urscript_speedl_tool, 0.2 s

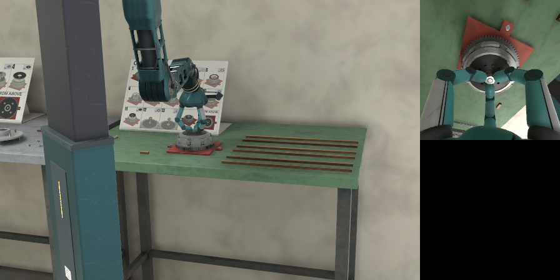R -67 491 1929, 1 100 0, -41 1 -91, 16, tips 0 -16 137, 14 8 137, -14 8 137. Base. Camera 1404, -1 26 96, 100 3 0

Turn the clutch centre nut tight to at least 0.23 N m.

speedl(in_tool([-0.001, 0.001, 0.001, -0.03, 0.01, 0.93]), a=5)
rq_move(255)
set_thumb([0.000, 0.022, -0.021])
set_index([-0.034, -0.020, -0.030])
set_middle([0.030, -0.019, -0.029])
set_base([0.000, 0.000, 0.00])
